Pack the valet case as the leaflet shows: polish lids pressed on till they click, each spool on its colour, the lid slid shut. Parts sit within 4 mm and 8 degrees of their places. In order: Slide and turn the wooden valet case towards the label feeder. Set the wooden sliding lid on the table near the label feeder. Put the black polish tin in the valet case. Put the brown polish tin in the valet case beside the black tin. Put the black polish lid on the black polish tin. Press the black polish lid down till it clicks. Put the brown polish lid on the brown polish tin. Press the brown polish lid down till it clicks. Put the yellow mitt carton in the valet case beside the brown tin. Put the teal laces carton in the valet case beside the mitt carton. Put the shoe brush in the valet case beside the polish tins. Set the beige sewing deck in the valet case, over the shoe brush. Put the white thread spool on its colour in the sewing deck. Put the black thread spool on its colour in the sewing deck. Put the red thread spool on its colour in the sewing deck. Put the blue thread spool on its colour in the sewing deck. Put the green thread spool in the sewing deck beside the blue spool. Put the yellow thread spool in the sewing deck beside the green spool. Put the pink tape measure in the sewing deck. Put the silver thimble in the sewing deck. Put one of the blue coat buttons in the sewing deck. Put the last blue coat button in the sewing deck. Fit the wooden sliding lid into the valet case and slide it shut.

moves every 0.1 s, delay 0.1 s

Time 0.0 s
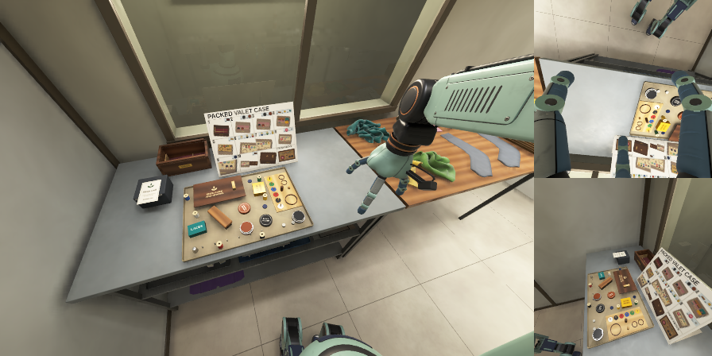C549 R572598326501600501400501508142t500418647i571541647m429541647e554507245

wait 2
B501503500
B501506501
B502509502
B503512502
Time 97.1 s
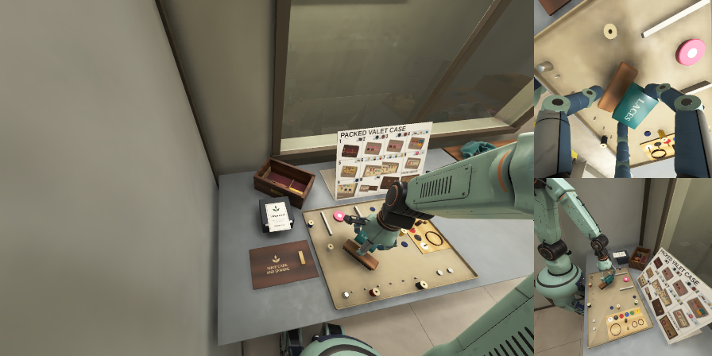C549 R578641306504600501572496570070t500459647i538521647m462521647e559510254

R471492542495495496500
R471492543495495497500i493499499m507499499
R472493541495495497500
R471493541496495497500i492499499m507499499
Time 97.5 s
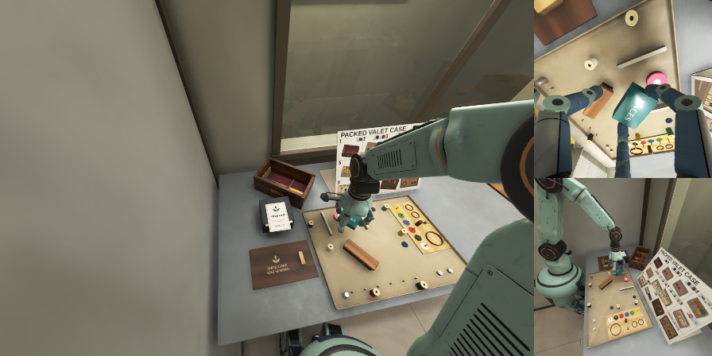C549 R566636323510599494566498575069t500459647i538522647m462522647e555513263

R470493542496495497500m508499499
R471493542495495497500i491498498m508498498
R471493542495495497500m509498498
R472493542496496497500i491498498
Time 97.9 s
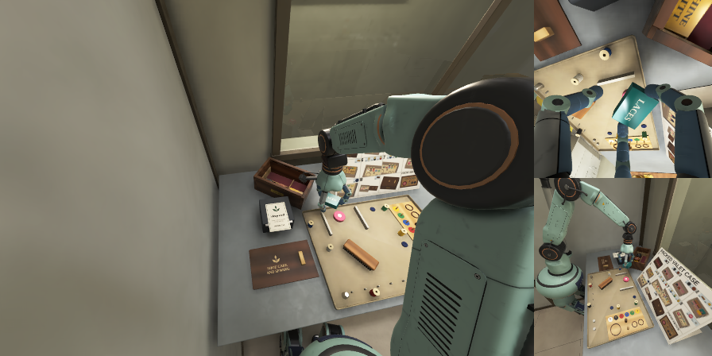C549 R553633342516598487560500580069t500459647i538521647m462521647e550521277

R472493541496496497500i491498498m510498498
R471494541495495497500i490498498
R471494541495495497500
R473495539495495497500m511498499
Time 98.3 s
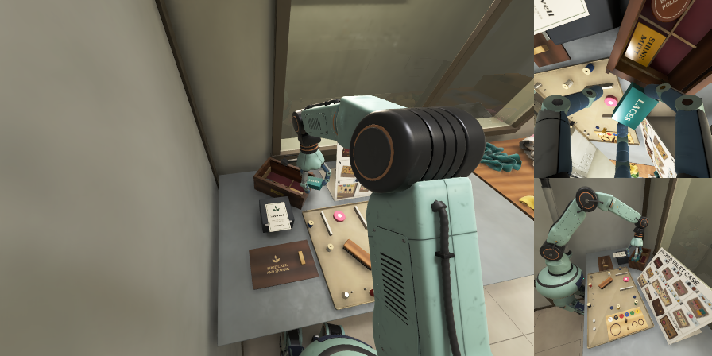C549 R540630360522596481555504584068t500459647i538521646m463521646e543534291

R477497534496496497500i489498499
R482501527497497498500i489498498
R490507516i488498498m512498498
R497510506500499500500
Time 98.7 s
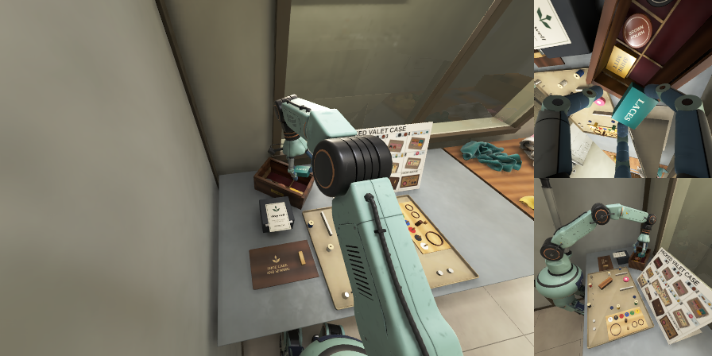C549 R531629373527593477551507586068t500459647i537521647m463521647e535554304

R500506501i487498498
Rm513498498
hold
Ri486498498
Rm514498497
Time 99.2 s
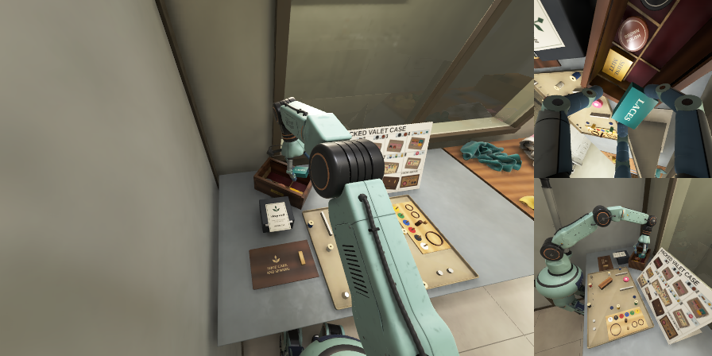C549 R530631374527593477550507586068t500459647i537521647m463521647e534557306

hold
Ri485498498
Rm515498497
R500503501
R498513501i484497497
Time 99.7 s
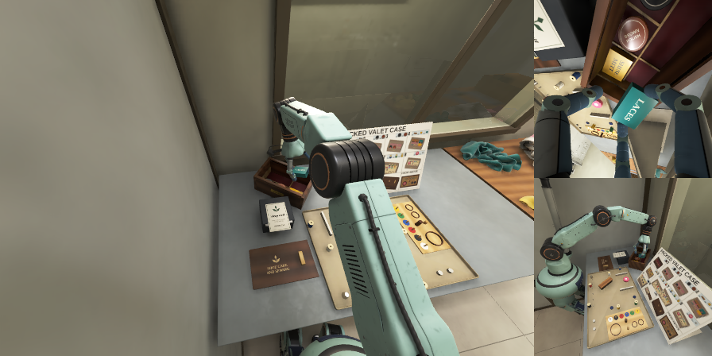C549 R530631374527593477550506586068t500459647i537521647m463520647e534557306

R498525502500501500500m515498497
R499534501i483497497
R500536501m516498497
R501529500
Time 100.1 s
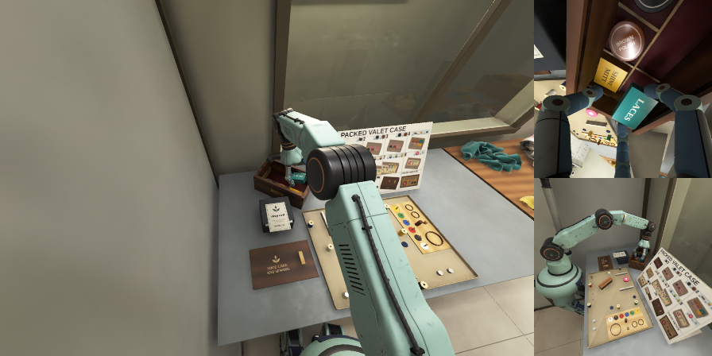C549 R530643375527593477551507586068t500459647i537521647m463520647e534562308

R501521500i483497497
R501515500i482497497m517498497
R502509501i482497496
R501504501
